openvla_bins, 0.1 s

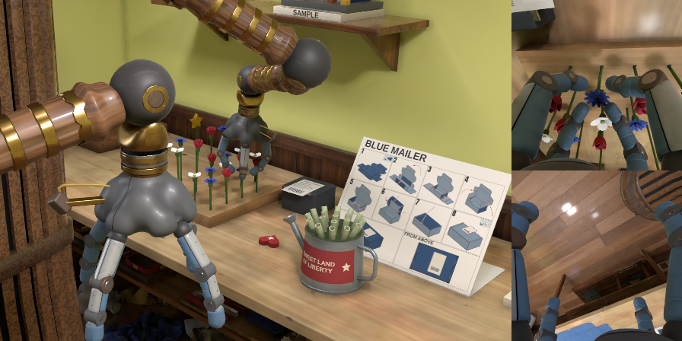R -147 169 970, -2 94 34, 49 -28 82, 195, tips 0 -110 179, 109 0 179, 0 109 179, -109 0 179. L -38 -5 2066, -10 86 50, -1 50 -87, 42, tips 0 31 179, 30 0 178, 0 -31 178, -31 0 178. Camera 816, 2 -94 -34

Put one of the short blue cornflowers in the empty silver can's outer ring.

128 128 128 128 128 128 255 128 128 128 128 128 128 128 128 128 128 128 128 128 135 130 128 128 128 51 128 127 128 127 128 128 128 130 128 130 128 128
